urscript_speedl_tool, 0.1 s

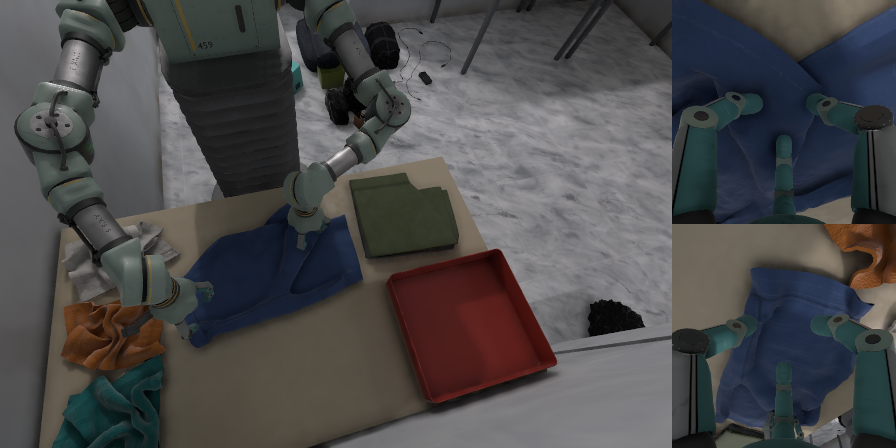R -292 776 155, 0 100 0, -27 0 96, 60, tips 0 -38 147, 33 19 146, -33 19 147. L -41 871 396, 0 100 0, 96 0 27, 50, tips 0 33 146, 28 -16 146, -29 -17 147. Base. Camera 897, 4 90 44, 100 -5 0

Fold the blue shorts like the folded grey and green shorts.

speedl(in_tool([0.000, 0.000, 0.000, 0.00, 0.00, 0.00]), a=5) # right
rq_move(147) # right
set_thumb([0.000, 0.000, 0.000]) # right
set_index([0.000, 0.000, 0.000]) # right
set_middle([0.000, 0.000, 0.000]) # right
speedl(in_tool([-0.002, 0.003, 0.010, 0.00, 0.00, 0.00]), a=5) # left
rq_move(165) # left
set_thumb([0.000, 0.000, 0.000]) # left
set_index([0.000, 0.000, 0.000]) # left
set_middle([0.000, 0.000, 0.000]) # left
set_base([0.000, 0.000, 0.00])
